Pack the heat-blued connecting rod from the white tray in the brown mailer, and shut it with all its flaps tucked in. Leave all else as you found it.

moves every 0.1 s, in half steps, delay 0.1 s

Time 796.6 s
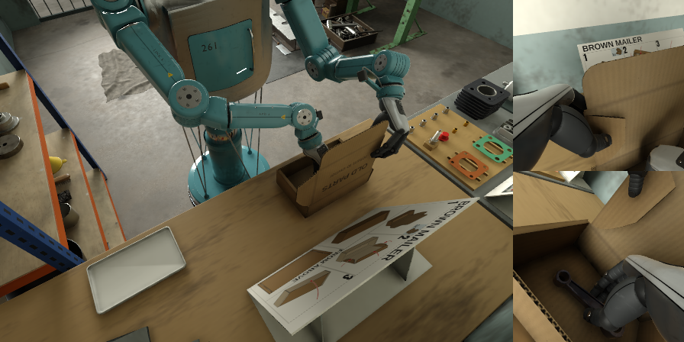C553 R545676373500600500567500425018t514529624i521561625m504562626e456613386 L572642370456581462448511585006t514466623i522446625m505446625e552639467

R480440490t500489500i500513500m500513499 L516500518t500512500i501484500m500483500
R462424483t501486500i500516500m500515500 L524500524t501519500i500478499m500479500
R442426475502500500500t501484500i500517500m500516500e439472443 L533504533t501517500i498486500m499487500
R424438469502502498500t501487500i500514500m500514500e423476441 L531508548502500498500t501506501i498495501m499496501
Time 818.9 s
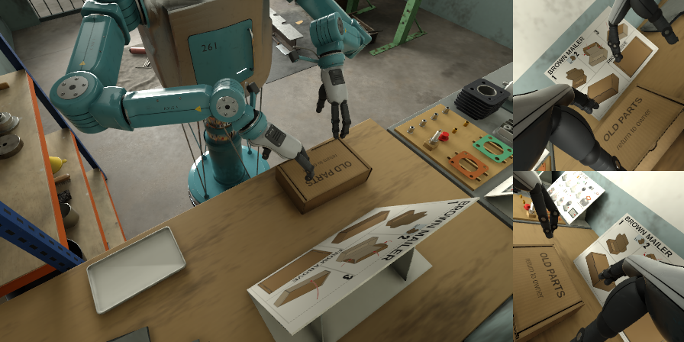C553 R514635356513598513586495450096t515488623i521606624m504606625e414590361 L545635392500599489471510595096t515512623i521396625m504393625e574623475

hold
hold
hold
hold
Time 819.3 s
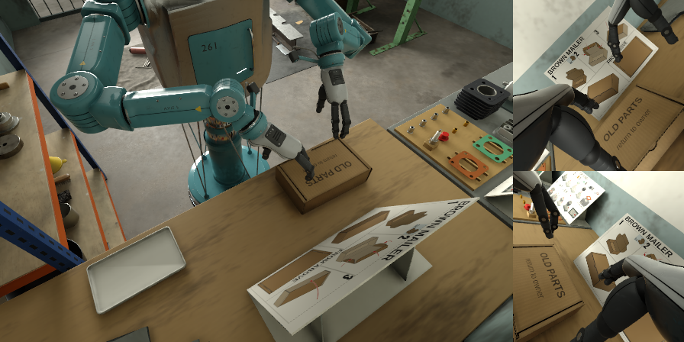C553 R514635356513598514587495450096t515488623i521606624m504606625e414590361 L545635392500599489471510595096t515512623i521396625m504393625e574623475

hold
hold
hold
hold
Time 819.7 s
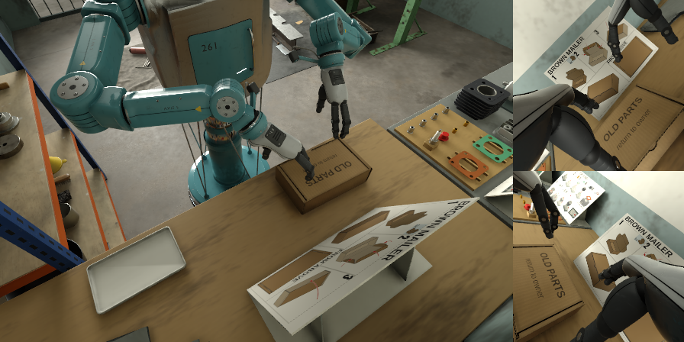C553 R514635356513598514587495450096t515488623i521606624m504606625e414590361 L545635392500599489471510595096t515512623i521396625m504393625e574623475

done
